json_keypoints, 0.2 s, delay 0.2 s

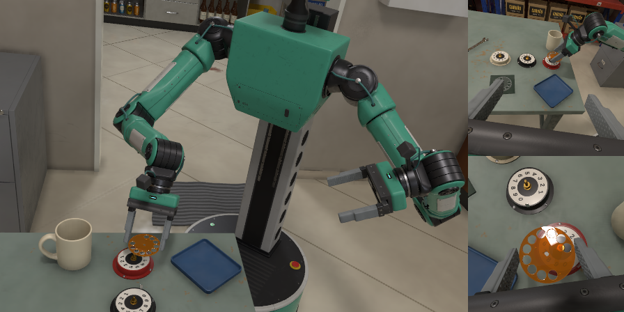R 734 -11 75, 50 17 -85, 35 -94 1, 74. L 590 359 305, 43 -78 -45, -87 -49 2, 110. Camera 1402 446 822, -79 -33 -51, -47 87 17
{"right": {"points": [673.9, -31.7, 177.4, 717.2, 33.3, 74.9, 749.8, -54.8, 75.8]}, "left": {"points": [538.4, 453.4, 359.1, 533.2, 327.5, 306.6, 646.6, 391.1, 303.9]}}

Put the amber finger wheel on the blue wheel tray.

{"right": {"points": [631.5, 27.4, 182.5, 668.1, 93.7, 80.0, 706.6, 16.8, 80.1]}, "left": {"points": [538.3, 453.6, 359.1, 533.1, 327.8, 306.5, 646.5, 391.4, 303.9]}}
